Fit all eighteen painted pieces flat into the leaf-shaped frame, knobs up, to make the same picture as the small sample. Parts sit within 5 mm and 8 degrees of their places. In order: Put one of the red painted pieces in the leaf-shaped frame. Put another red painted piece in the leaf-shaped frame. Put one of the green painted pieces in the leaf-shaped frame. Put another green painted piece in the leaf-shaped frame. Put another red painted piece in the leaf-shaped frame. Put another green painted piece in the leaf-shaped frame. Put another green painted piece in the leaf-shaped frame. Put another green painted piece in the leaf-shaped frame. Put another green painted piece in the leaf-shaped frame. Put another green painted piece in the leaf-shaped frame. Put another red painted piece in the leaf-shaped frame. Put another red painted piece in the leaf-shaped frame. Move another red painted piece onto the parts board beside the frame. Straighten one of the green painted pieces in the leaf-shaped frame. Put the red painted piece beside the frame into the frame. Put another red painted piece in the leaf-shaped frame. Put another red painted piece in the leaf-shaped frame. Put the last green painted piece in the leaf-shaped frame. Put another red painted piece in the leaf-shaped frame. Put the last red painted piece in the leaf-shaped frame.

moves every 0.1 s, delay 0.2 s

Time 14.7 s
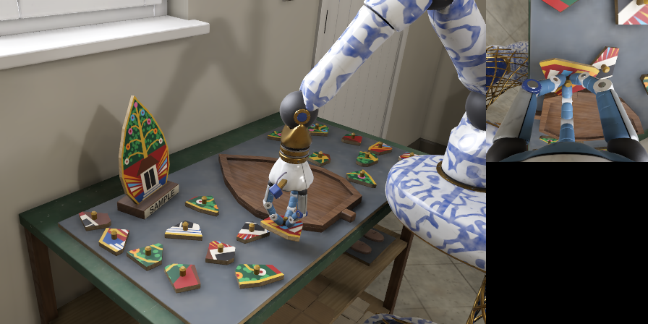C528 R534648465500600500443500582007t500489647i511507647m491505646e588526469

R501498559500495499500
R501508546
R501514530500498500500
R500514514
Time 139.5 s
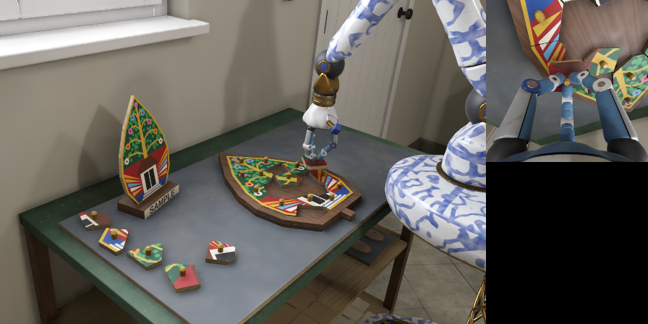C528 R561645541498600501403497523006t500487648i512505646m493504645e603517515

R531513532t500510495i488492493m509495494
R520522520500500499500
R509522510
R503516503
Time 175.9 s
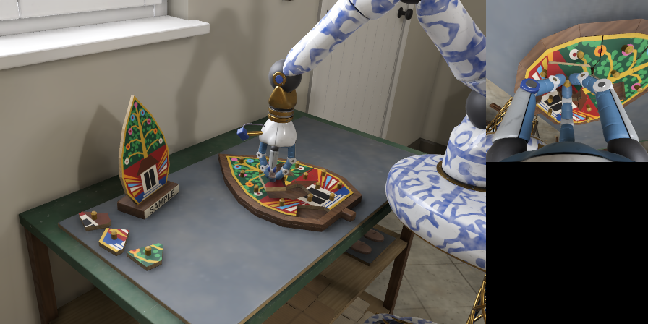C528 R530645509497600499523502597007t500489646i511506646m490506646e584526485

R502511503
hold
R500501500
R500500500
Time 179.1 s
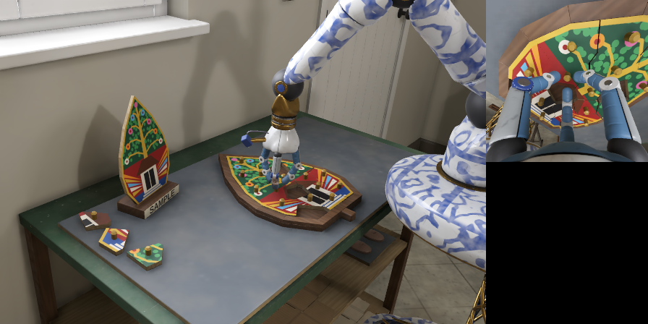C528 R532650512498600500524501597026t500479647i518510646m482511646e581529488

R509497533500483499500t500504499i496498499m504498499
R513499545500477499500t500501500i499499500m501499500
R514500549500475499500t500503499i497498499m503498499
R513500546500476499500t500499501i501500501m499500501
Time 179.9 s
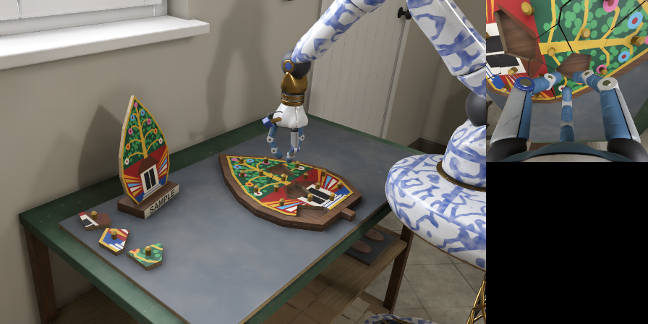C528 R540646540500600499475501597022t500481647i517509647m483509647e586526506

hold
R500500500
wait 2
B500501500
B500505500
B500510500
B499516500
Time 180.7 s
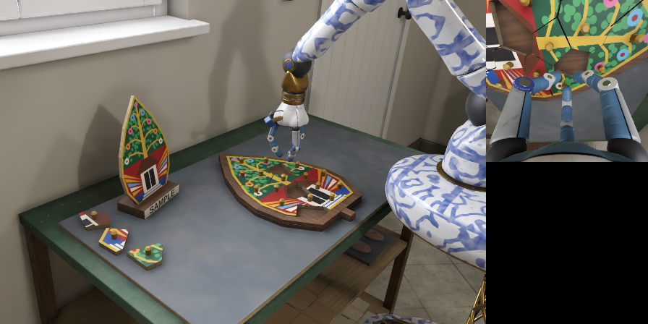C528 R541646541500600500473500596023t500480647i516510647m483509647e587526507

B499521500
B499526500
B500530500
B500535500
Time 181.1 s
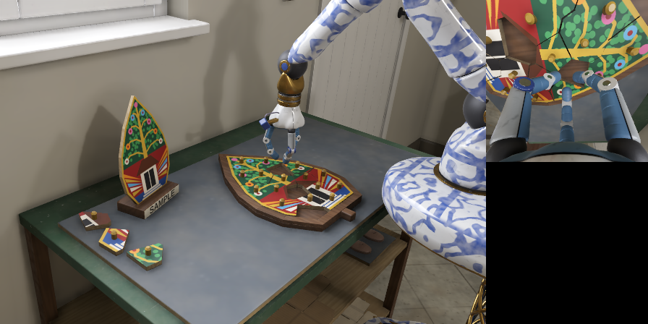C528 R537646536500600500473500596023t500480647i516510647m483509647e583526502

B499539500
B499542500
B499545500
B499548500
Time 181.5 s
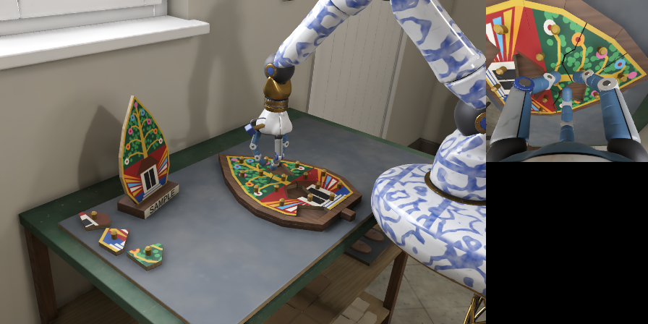C528 R527646524500600500473500596023t500480647i516510647m483509647e573526491

B499551500
B499553501
B499554501
B498555500
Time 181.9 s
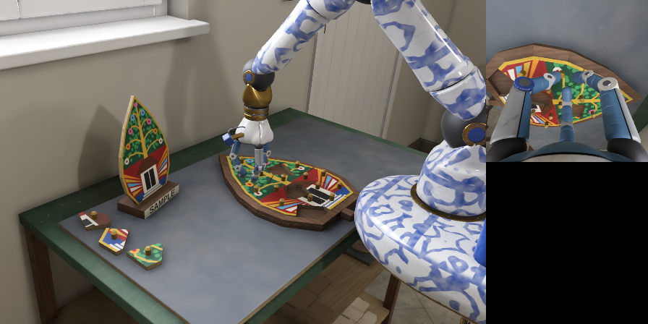C528 R514646509500600500473500596023t500480647i516510647m483509647e560526475

B498555500
B499554500
B499553500
B499552500
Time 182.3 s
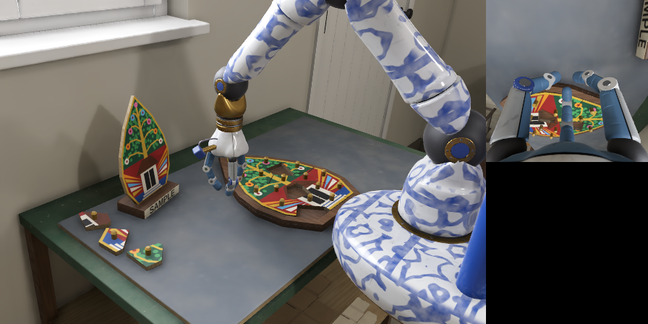C528 R499646490500600500472500596023t500480647i516510647m483509647e545526457

B499551500
B499548500
B499545500
B499542500
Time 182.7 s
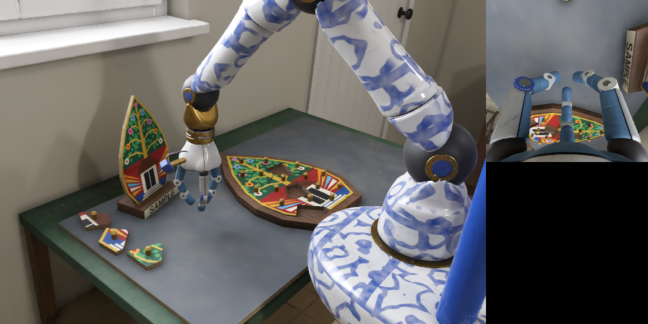C528 R484646472500600500472500596023t500480647i516510647m483509647e530526439

B499538500
B499534500
B500530500
B500525500
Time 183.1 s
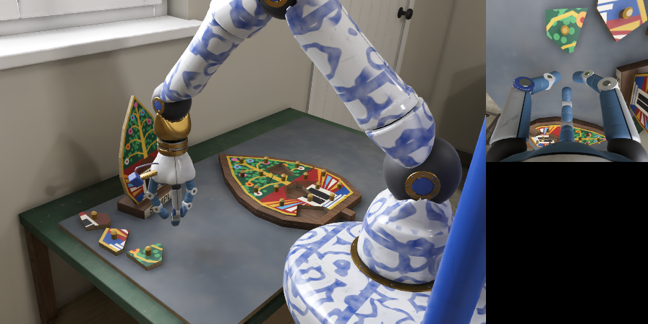C528 R472646458500600500472500596023t500480647i516510647m483509647e519526425

B500520500
B499514500
B499509500
hold
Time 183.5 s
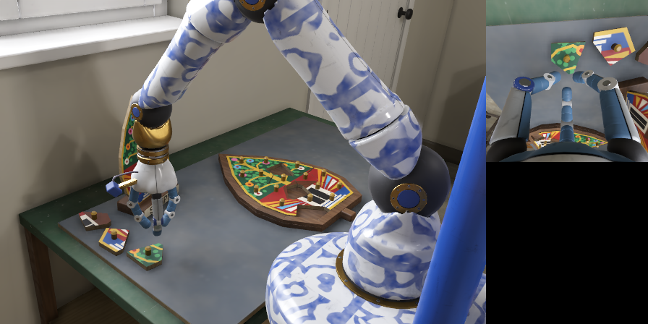C528 R465646450500600500472500596023t500480647i516510647m483509647e511526417

hold
hold
R497500497
R493502494
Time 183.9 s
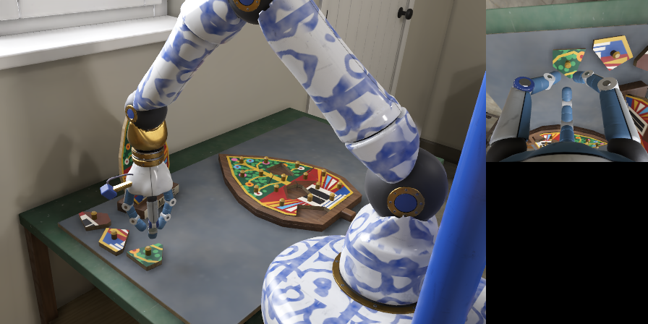C528 R464646448500600500472500596023t500480647i516510647m483509647e510526415

R495508496
R498513499
R500513500
R501510500
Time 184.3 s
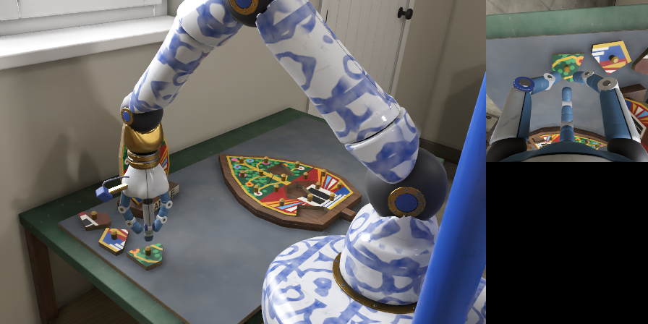C528 R462647447500600500472500596023t500480647i516510647m483509647e508527414

R501505500
hold
hold
R500502499
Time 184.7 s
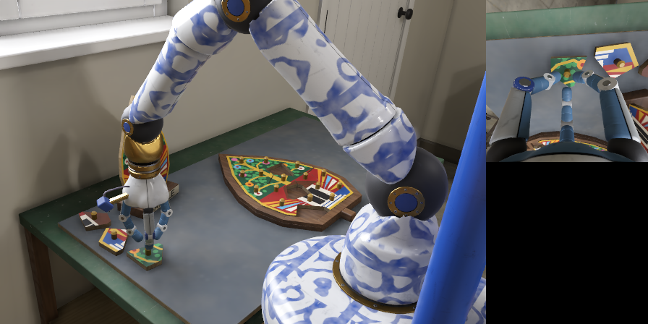C528 R462652447500600500472500596023t500480647i516510647m483509647e506530415

R500506499
R500512500
R500516500t500503500i497498500m503498500
R500514500t500506500i495497500m505497500
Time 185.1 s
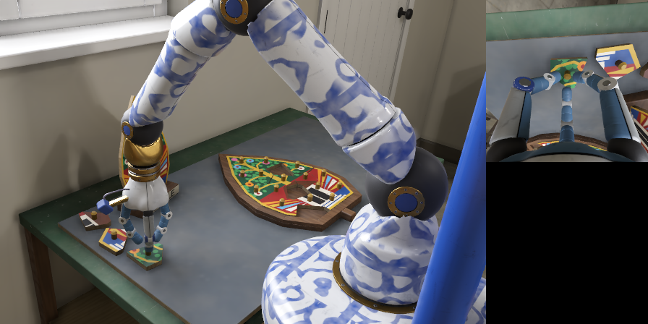C528 R462654446500600500472500596023t500480647i516510647m483509647e506530416

R500508500m505497500
R500503500t500506500i495497500m505497500
Rt500506500i495497500m505497500
Rt500505500i495497500m506497500
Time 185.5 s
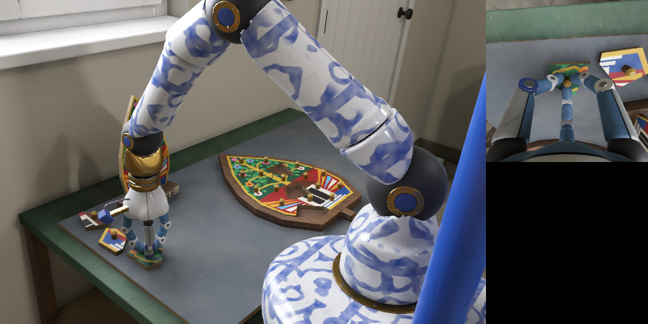C528 R462659446500600500472500596013t500486647i512507647m487507647e503534417

Rt500502499i497498498m504498498
Rt500505496i493496495m508496495
Rt500509494i489494492m512494492
R500497500i488494493
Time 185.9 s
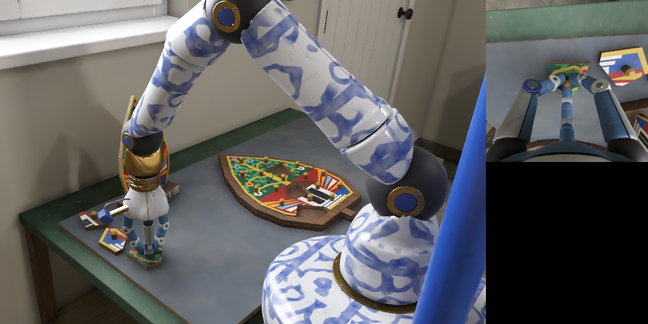C528 R462658446500600500472500596009t500488648i511506648m489506648e503534417

R500491500m511494493
R500483500
R500478500t500508496
R500481500
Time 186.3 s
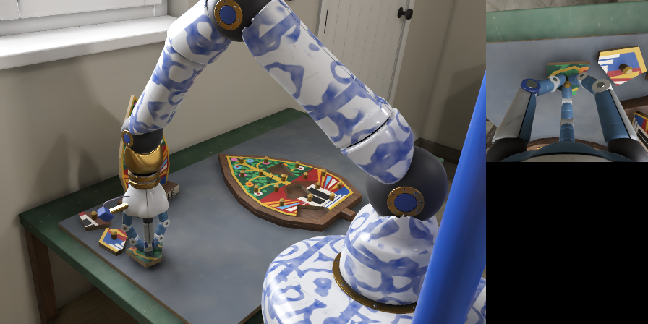C528 R462656446500600500472500596007t500489646i510506646m490506647e504533417

R500488500
R500495500
hold
hold
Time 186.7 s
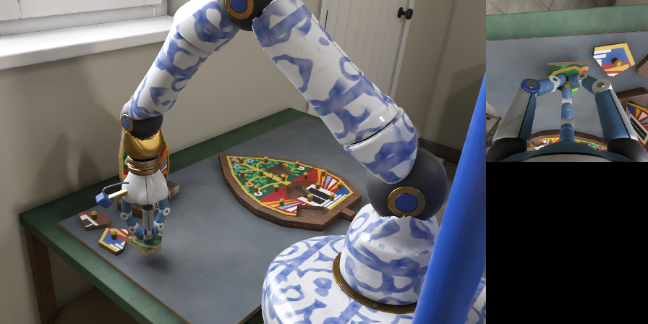C528 R462649446500600500472500596007t500489646i510506646m490506647e507529415

R503497504500502500500
R507494509500504500500
R516490521500510500500
R525488533501517500500
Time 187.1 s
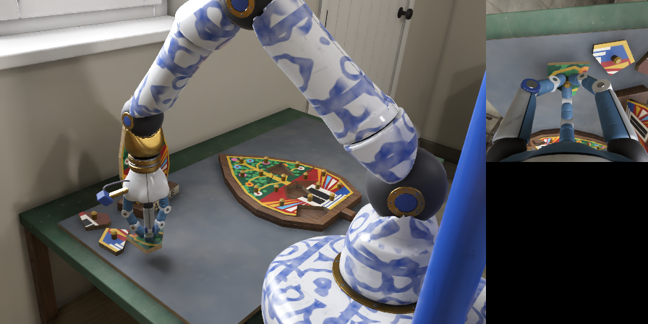C528 R462648447500600500474500597007t500489646i510506646m490506647e508528415

R532491542500521500500
R536496547500523499500
R537499549500524499500
R537500549500524500500
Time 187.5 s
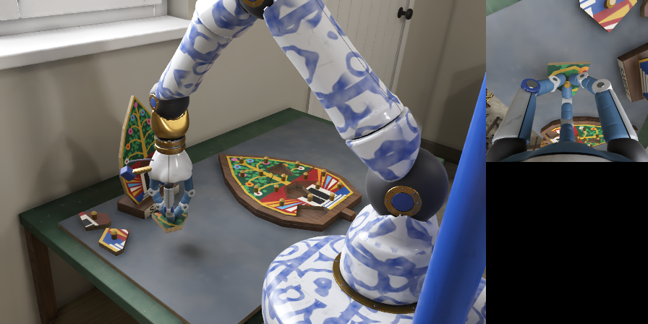C528 R474645462500600500500500600007t500489646i510506646m490506647e513525419

R538500549501524500500
R538500549501524499500
R537500548501524499500
R537500549500525500500
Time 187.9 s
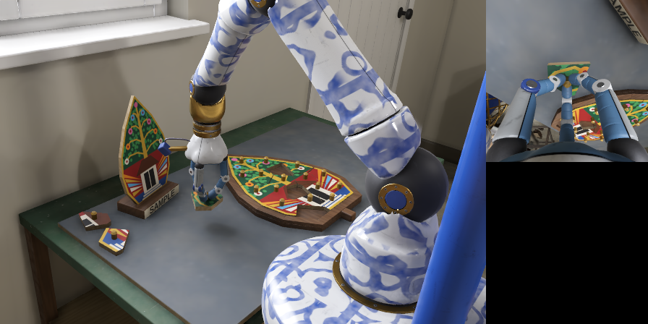C528 R491645483500600500535500594007t500489646i510506646m490506647e517527429

R537500549500524500500
R537500549501524500500
R537500548501524500500
R538500548501524499500
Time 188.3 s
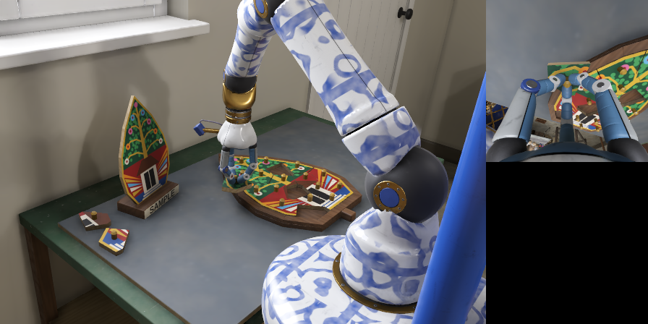C528 R507645504500600499567501575007t500489646i510506646m490506647e520532441

R537500548501524499500
R537501548501524500500
R535501546501523500500
R532503542501521500500
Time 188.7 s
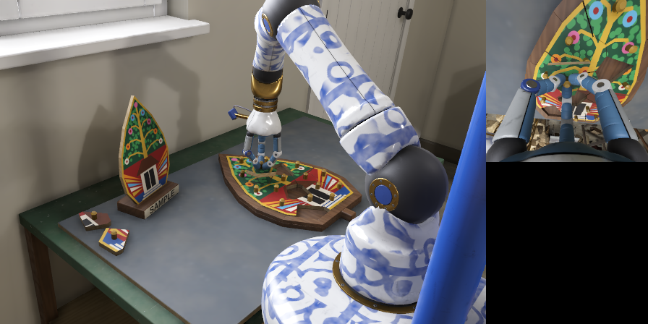C528 R524644525501600499589500546007t500489646i510506646m490506647e525541454

R523509531501515500500
R514515518501509500500
R506514508501504500500
R502509502
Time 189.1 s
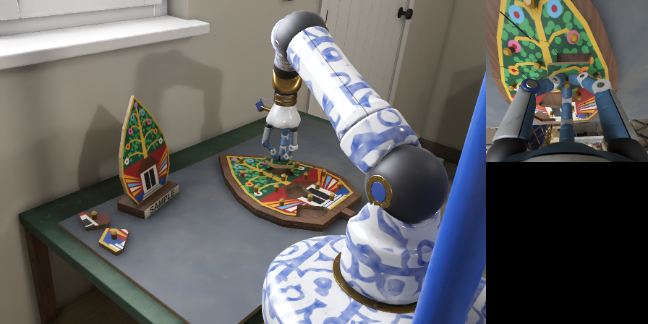C528 R536647541500600499598500520007t500489646i510506646m490506647e532553466

R500504500
hold
hold
hold
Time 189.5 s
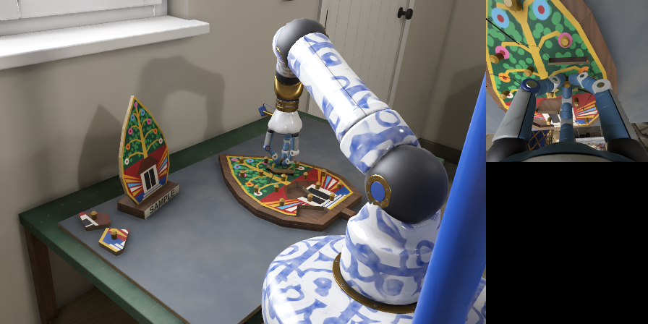C528 R537651542500600500598500518007t500489646i510506646m490506647e533557468

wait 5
R499500501
hold
R499502501
R500505501
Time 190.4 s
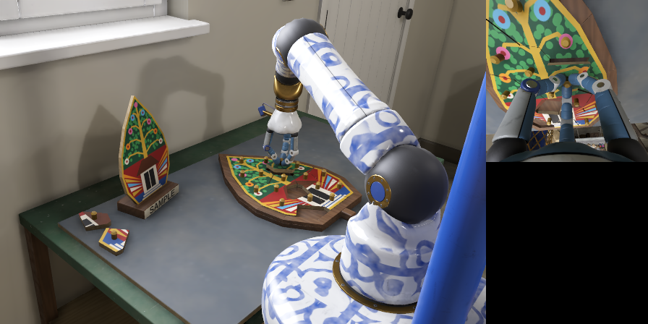C528 R537651542500600500598500518007t500489646i510506646m490506647e533557468

R500507500
R500508500
R500508500
R500506500
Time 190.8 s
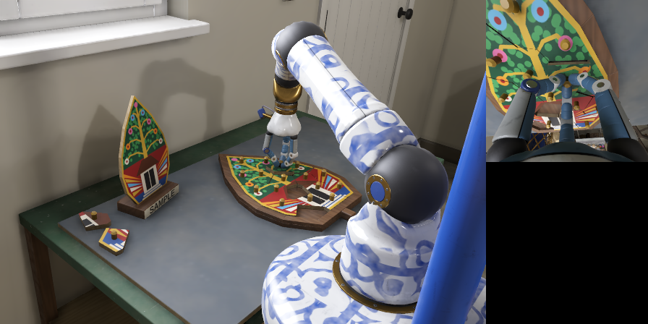C528 R537653542500600500598500518007t500489646i510506646m490506647e533558468

R500503500
hold
hold
hold
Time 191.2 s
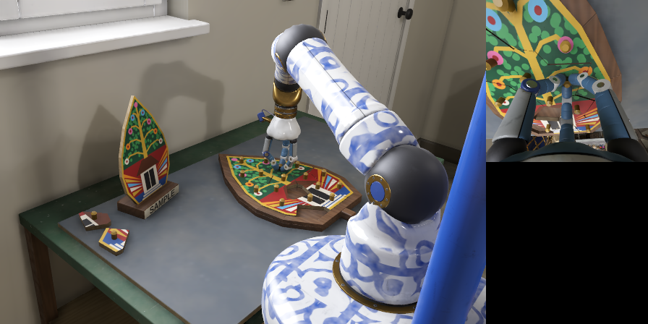C528 R537655542500600500598500518007t500489646i510506646m490506647e533560469

Rt500504498i494497497m506496497
R501499500t500499500i499500500m501500500
Ri501500500m499501500
Rt500499500i501501500m499501500
Rt500498499i502501499m498501499
Rt500497500i502502500m498501500
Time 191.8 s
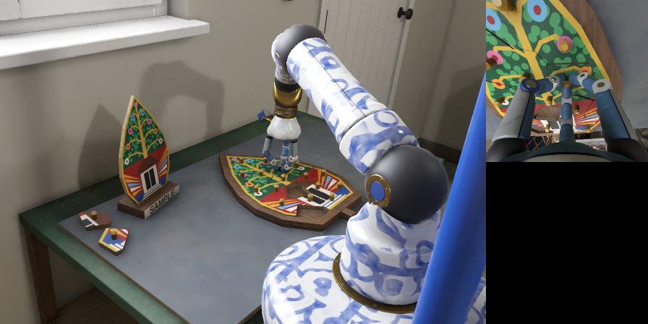C528 R537655542500600500598500518010t500487647i511506647m488506647e533559469

Ri502501500m498501500
Ri502501500
R500497500t500495500i505503500m495503500
R500492500t500494500i505503500
R499484499
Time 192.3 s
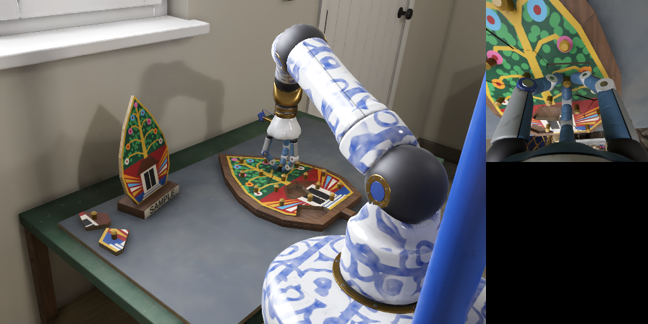C528 R537655542500600500598500518016t500484646i514508646m486508647e533559469

R499475499
R497476493500499500500m499501500
R492486484500498500500
R484495471500497500500t500501500i498499499m503499499
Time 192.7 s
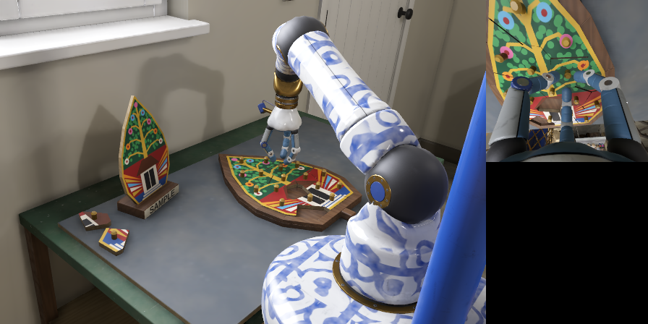C528 R537647542500600500598500518026t500479646i518511647m482510647e533556467

R475499458500496500500t500505498i494496497m507496497e478474471
R470499450499496500500t500501500i499499500m501499500
R467499448499496499500t500503499i496498499m504498499
R465499448499495499500t500499501i502501501m497501501
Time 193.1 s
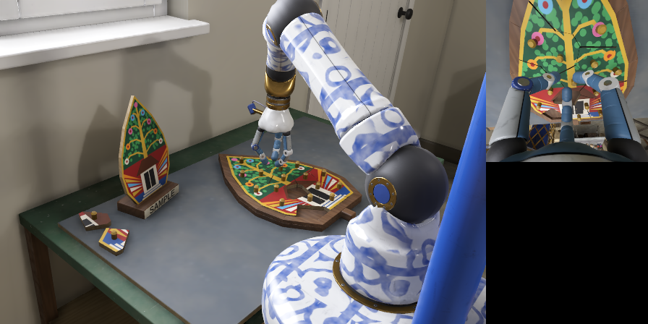C528 R528645527500600501597500523019t500481645i515509645m485509645e527545458

R464499449500495500500t500501500i498499500m502499500
R462499451500495500500t500499501i502501501m497502501
R460499452499495500500i502501501m498501501
R458500454499495500500
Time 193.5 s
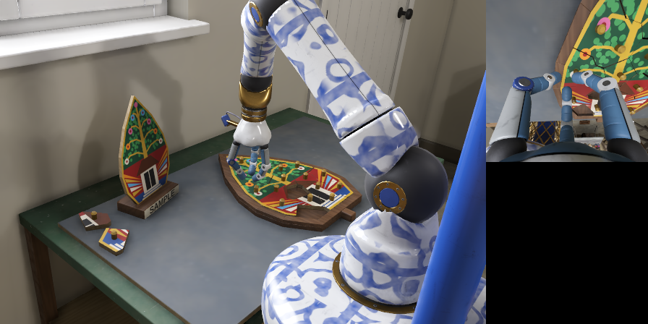C528 R512645505500600501595500530019t500481646i515508646m485508646e519535443

R456500456499496500500
R454499458499496500500
R452500459500495500500
R451500462500495500500
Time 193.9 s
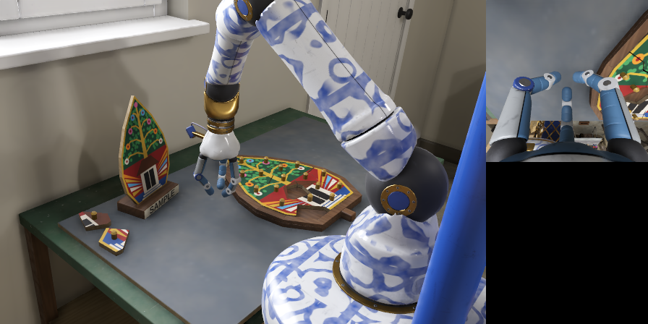C528 R493645486500600500593500536022t500481647i517510646m483509647e512530429

R449500465499495500500
R447500469499495500500
R445500471500495501500
R445501474500495501500
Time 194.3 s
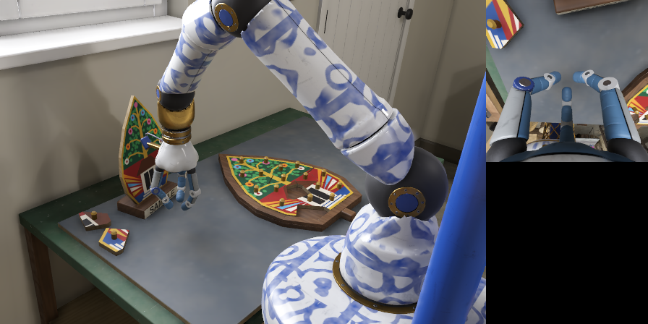C528 R471645470501600500590499543023t500481647i517510646m483509647e505532418

R445502478500496501500
R454506484500497501500
R469513490500497501500
R484515496
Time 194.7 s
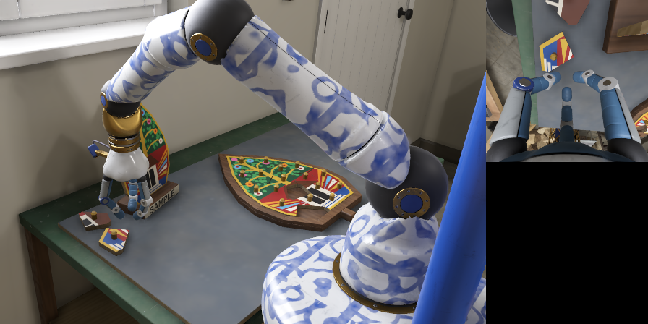C528 R447646460501600500587499549023t500481647i517510646m483509647e497540411

R494512499
R499507500
hold
R501500500500500500500
